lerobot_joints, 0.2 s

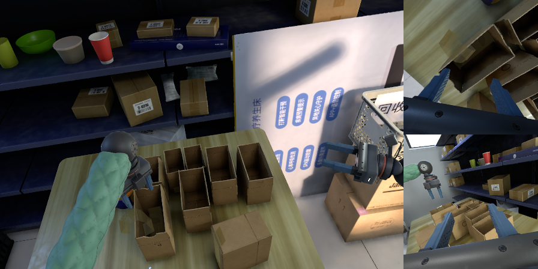R joints 104 19 -117 120 -45 -34 141, 618 267 340, 26 97 0, 97 -26 0, 61. L joints 98 104 -93 104 89 -95 -123, 482 817 264, 0 0 -100, 83 -55 0, 73. Torso joints 647. Camera 25 492 979, 70 17 -69, 15 -99 -9
{"right_j1.pos": 104.4, "right_j2.pos": 19.3, "right_j3.pos": -116.9, "right_j4.pos": 120.4, "right_j5.pos": -45.1, "right_j6.pos": -33.8, "right_j7.pos": 141.2, "right_grip.pos": 56, "left_j1.pos": 98.1, "left_j2.pos": 104.0, "left_j3.pos": -92.6, "left_j4.pos": 104.2, "left_j5.pos": 89.2, "left_j6.pos": -95.2, "left_j7.pos": -123.4, "left_grip.pos": 66, "t1.pos": 646.6}

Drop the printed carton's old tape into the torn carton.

{"right_j1.pos": 104.4, "right_j2.pos": 19.4, "right_j3.pos": -116.8, "right_j4.pos": 120.4, "right_j5.pos": -45.1, "right_j6.pos": -33.8, "right_j7.pos": 141.2, "right_grip.pos": 56, "left_j1.pos": 97.2, "left_j2.pos": 104.0, "left_j3.pos": -92.7, "left_j4.pos": 103.9, "left_j5.pos": 89.3, "left_j6.pos": -94.3, "left_j7.pos": -113.6, "left_grip.pos": 66, "t1.pos": 646.5}
